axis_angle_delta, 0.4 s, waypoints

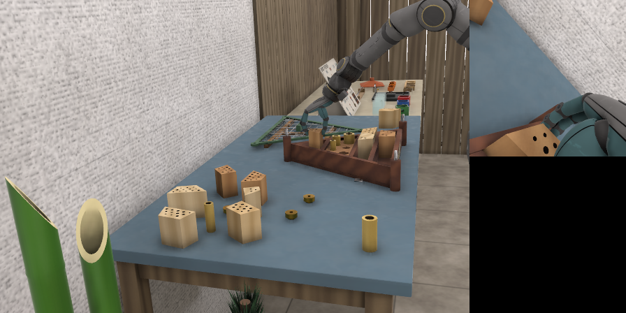R 606 -126 105, 0 0 -100, 100 0 0, 34, tips 13 16 104, 20 62 105, 6 62 105. Base. Camera 291 1367 491, 35 -89 -28, -93 -35 -8

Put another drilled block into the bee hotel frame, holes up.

position: 0.0 0.0 -1.2; rotation: -0.07 -0.03 -1.00 0.7; gripper: 1.9; thumb: 0.3 2.2 -0.6; index: -0.1 -1.1 -0.2; middle: 0.0 -1.0 -0.3
base: 0.0 0.0 0.0
